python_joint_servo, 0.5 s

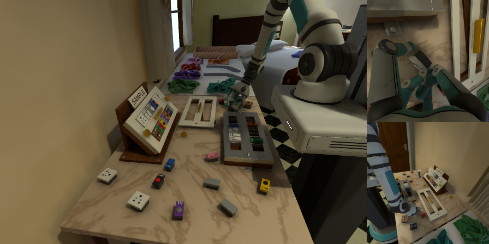R joints 74 41 117 51 42 -57, 298 -366 802, 46 25 -85, 48 -88 0, 50, tips 0 -55 146, -20 7 91, 13 18 146, -13 18 147, 14 4 117. Torso joints 669. Base. Camera 378 646 1294, 17 -84 -51, -98 -17 -5
arm.servo_j([1.296, 0.714, 2.050, 0.884, 0.730, -1.002])
arm.gripper.move(0.050)
arm.move_thumb(0.000, -0.055, 0.146)
arm.move_index(-0.020, 0.007, 0.091)
arm.move_middle(0.013, 0.018, 0.146)
arm.move_ring(-0.013, 0.018, 0.147)
arm.move_little(0.014, 0.004, 0.117)
torso.move(0.669)
base.move(0.000, 0.000, 0.000)

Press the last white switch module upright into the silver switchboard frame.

arm.gripper.move(0.039)
arm.move_thumb(0.000, -0.047, 0.146)
arm.move_index(-0.020, 0.007, 0.093)
arm.move_middle(0.012, 0.015, 0.146)
arm.move_ring(-0.011, 0.015, 0.147)
arm.move_little(0.018, 0.006, 0.112)
